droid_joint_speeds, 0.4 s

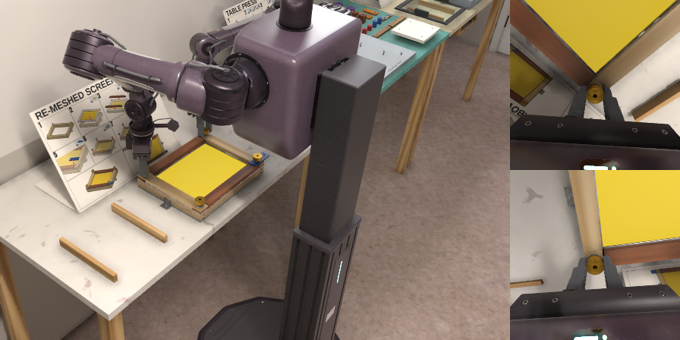R joints 73 39 -97 99 -74 -15 151, 433 -157 66, -1 0 -100, 5 100 0, 25. L joints 98 22 -131 101 -51 1 -152, 433 112 67, 0 0 -100, -67 75 0, 25. Torso joints 823. Base. Camera -576 1069 1131, 44 -66 -61, -80 -59 7

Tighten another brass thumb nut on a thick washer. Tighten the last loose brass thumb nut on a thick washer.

[0.00, 0.01, 0.00, 0.02, 0.01, -0.02, 0.01, 0.63, 0.00, 0.00, 0.00, 0.01, 0.00, -0.02, 0.02, 0.63, 0.000, 0.000, 0.000, 0.000]
